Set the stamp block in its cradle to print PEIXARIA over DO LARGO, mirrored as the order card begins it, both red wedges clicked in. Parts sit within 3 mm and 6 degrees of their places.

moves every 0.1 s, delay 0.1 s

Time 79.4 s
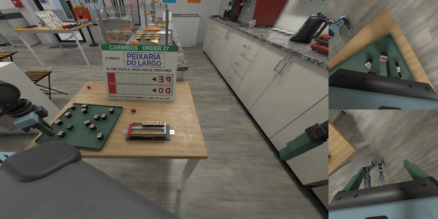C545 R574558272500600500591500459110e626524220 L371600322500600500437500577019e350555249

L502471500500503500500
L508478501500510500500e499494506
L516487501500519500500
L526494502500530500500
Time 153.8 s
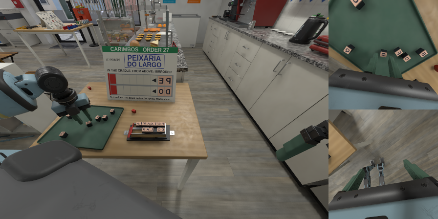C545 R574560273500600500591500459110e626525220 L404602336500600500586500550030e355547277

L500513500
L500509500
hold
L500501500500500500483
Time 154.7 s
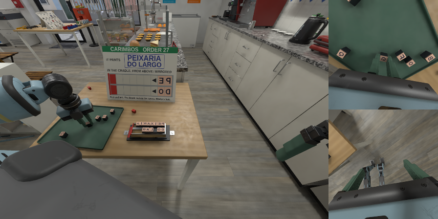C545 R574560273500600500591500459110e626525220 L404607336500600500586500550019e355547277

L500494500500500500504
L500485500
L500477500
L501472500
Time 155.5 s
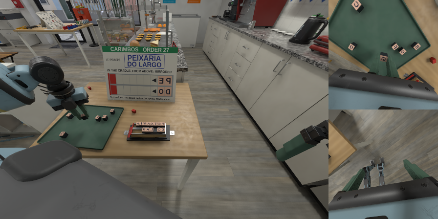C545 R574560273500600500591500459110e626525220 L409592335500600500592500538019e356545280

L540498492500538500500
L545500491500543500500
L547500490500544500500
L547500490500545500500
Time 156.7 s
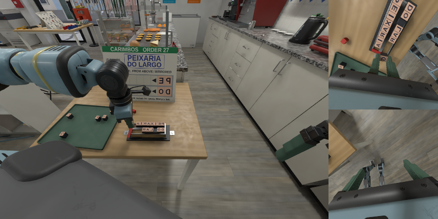C545 R574560273500600500591500459110e626525220 L465591324500600500510500401019e389526317

L512505498500512500500
L504511499
L501514500500501499500
L500512500
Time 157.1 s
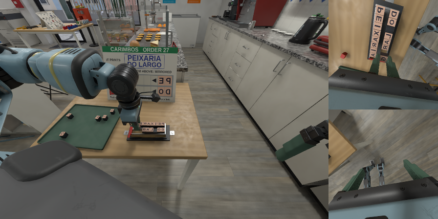C545 R574560273500600500591500459110e626525220 L468595323500600500499500400019e393526319

L499508500
hold
hold
L500500500
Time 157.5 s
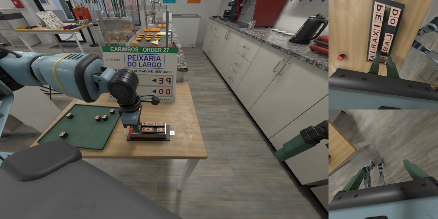C545 R574560273500600500591500459110e626525220 L468598323500600500499500400019e393528319

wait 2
L501501500
L502503500
L502504500
L502504500
L502505500
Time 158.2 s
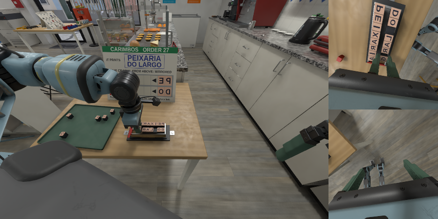C545 R574560273500600500591500459110e626525220 L469599323500600500499500400019e394528319

L502505500
L502505500
L501505500
L500504500
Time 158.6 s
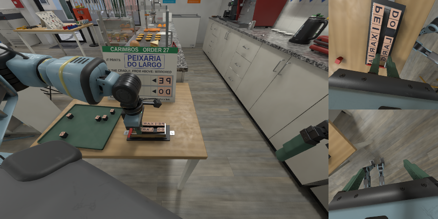C545 R574560273500600500591500459110e626525220 L470601323500600500499500400019e395529320

hold
hold
L500501500500500501510
L500501500500500501503
L500500501
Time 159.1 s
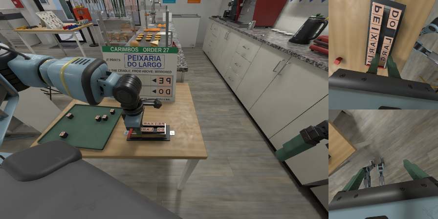C545 R574560273500600500591500459110e626525220 L470601323500600500499500400027e395529320

L500497502
L500491500
L500484500
L499485500500498500500
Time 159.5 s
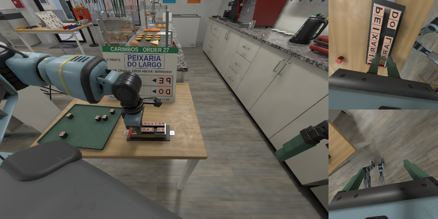C545 R574560273500600500591500459110e626525220 L470599323500600500499500400022e395528320

L498490501500496500500
L494496503500489500500
L489498506500479500500e489505495
L483499508500470499508
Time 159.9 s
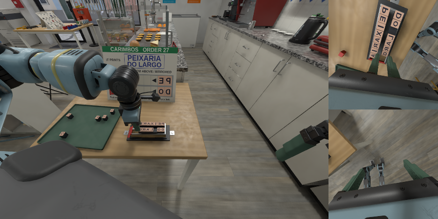C545 R574560273500600500591500459110e626525220 L467595325500600500516500401022e392527318

L478500510500462499500
L476501511500457500500
L476500512500456500500e481506487
L476500512500455500500e482508487
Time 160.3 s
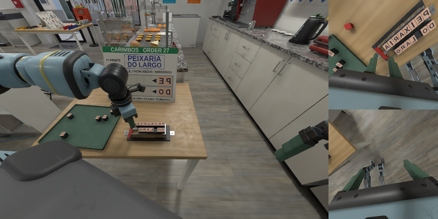C545 R574560273500600500591500459110e626525220 L459595329500600500563500423030e385528314

L475500512500455500500e481508486
L475499512500455500500
L476500512500455500500
L476500511500456500500
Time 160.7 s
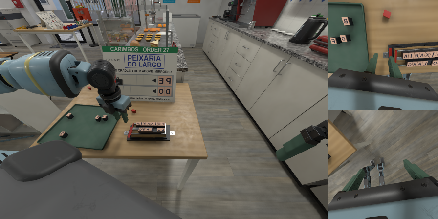C545 R574560273500600500591500459110e626525220 L448595334500600500598500478030e377531308

L476500511500456500500
L476500512500455500500
L475500512500455500500
L475500512500455500500e488509488
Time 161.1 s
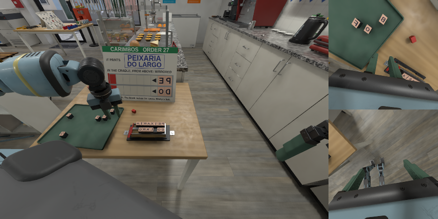C545 R574560273500600500591500459110e626525220 L438595339500600500590500543030e371533303

L476500512500455500500e490511490
L476500512500456500500e491508489
L477500511500457500500
L479500510500462500500
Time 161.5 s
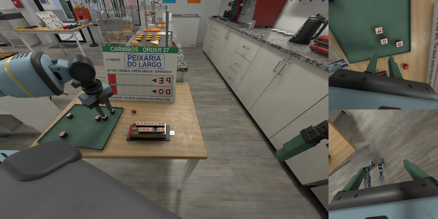C545 R574560273500600500591500459110e626525220 L427595343500600499545500589030e367536298

L484501508500470500500
L489504505501480500500
L495508503501490500500
L499510501500497500500
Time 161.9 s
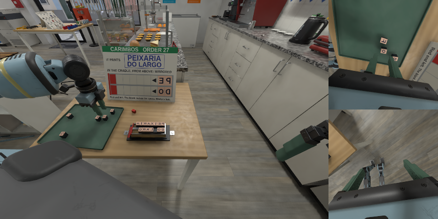C545 R574560273500600500591500459110e626525220 L421597347500600500506500600030e364538295

L500509500
L500506500
hold
hold
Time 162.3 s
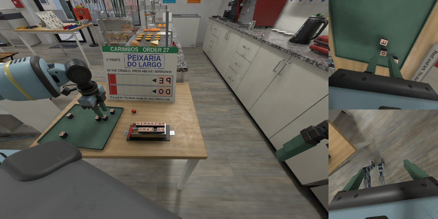C545 R574560273500600500591500459110e626525220 L421599347500600500506500600030e365538295

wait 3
L500505500
L500511500
L500515500
L500515500
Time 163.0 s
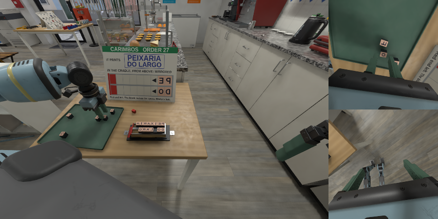C545 R574560273500600500591500459110e626525220 L421602347500600500506500600030e365538295

L500512500
L500508500
L500504500
L500501500500500500483
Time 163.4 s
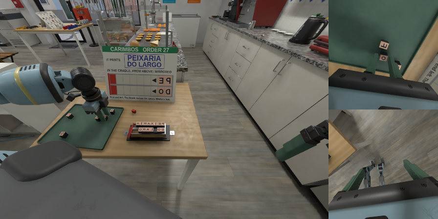C545 R574560273500600500591500459110e626525220 L421607346500600500506500600030e365539295

hold
hold
hold
hold
L500498500500500500493
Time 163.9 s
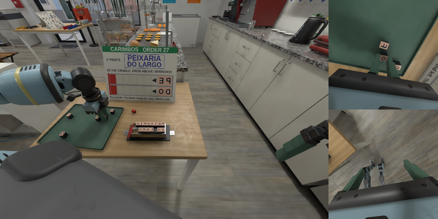C545 R574560273500600500591500459110e626525220 L421607346500600500506500600019e365539296

L500494500500500500504
L500486500
L500478500
L500472499
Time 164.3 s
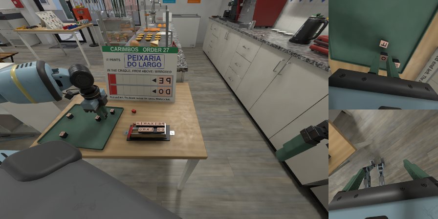C545 R574560273500600500591500459110e626525220 L421603346500600500506500600019e365539295

L501471499500502500500
L504477498500509500500
L509486495500518501500
L514494492500529501500
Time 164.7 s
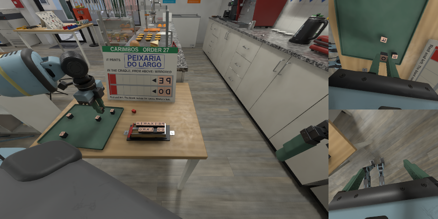C545 R574560273500600500591500459110e626525220 L423592345500600500520500598019e365536295

L518498490500537500500
L521500489500542500500
L522500489499544500500e508497511
L522500488499545500500
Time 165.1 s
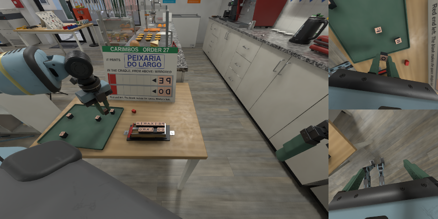C545 R574560273500600500591500459110e626525220 L431591341500600500571500570019e368535299

L522501488500545500500
L522500488501545500500
L522500488500545500500
L521500488499545500500e512497512
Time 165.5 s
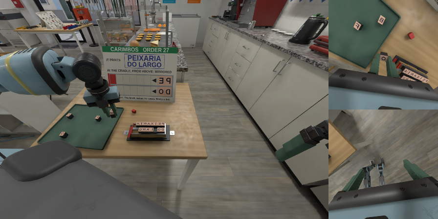C545 R574560273500600500591500459110e626525220 L440591337500600500598500519019e370533302

L522500489500545500500
L522501488500545500500
L522500488500545500500
L521500488500545500500
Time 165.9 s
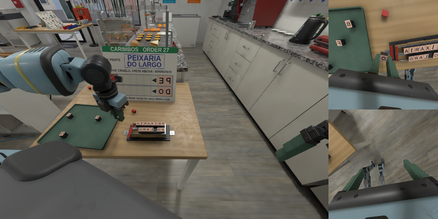C545 R574560273500600500591500459110e626525220 L449591331500600500589500454019e375530307

L522500488500545500500e517495513
L522500488500545500500e517497513
L521500489500544500500e517495512
L518500490500539500500e515496510
